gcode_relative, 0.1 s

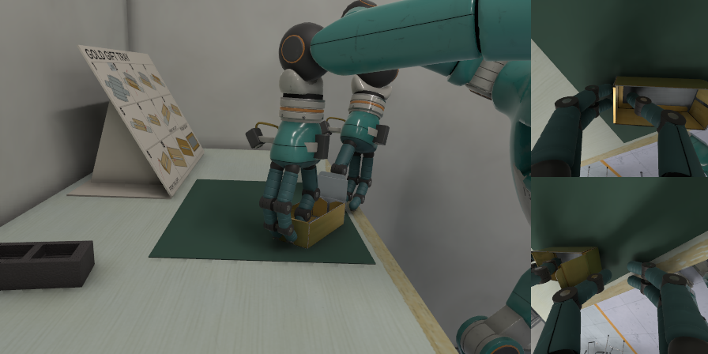R 527 -30 27, 28 25 -93, -69 -62 -37, 21, tips 0 -20 146, 12 19 146, -12 19 146. L 647 73 23, 5 5 -100, -74 -67 -7, 19, tips 0 19 145, 12 -17 147, -12 -18 146. Base. Camera 801 589 234, -21 -94 -25, -98 21 3

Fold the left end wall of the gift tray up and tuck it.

T1 G91 G1 X0.0 Y0.0 Z0.0 A0.0 B0.0 C0.0 S21.9
T2 G91 G1 X0.0 Y0.0 Z0.0 A0.0 B0.0 C0.0 S9.3
